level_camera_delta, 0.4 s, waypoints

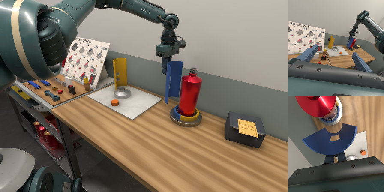R 110 252 718, 1 100 0, -70 1 -71, 12. L -659 135 699, 92 7 38, 39 -9 -92, 110. Base. Camera 461, 1 48 88, 100 -2 0

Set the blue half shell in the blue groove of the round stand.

R528508479499489499489 L500500500 B500500500
